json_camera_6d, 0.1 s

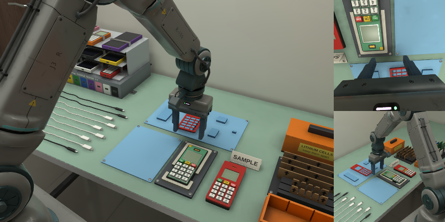R 62 57 869, -1 83 56, -90 -26 36, 68. Base. Camera 588, 0 -82 -57
{"arm": {"position": [0.062, 0.057, 0.869], "rotation": [-0.443, 0.500, -0.744, -0.896, -0.259, 0.360], "gripper": 0.068}, "base": [0.000, 0.000, 0.000]}

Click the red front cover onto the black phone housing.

{"arm": {"position": [0.076, 0.024, 0.921], "rotation": [-0.432, 0.509, -0.744, -0.902, -0.253, 0.351], "gripper": 0.068}, "base": [0.000, 0.000, 0.000]}
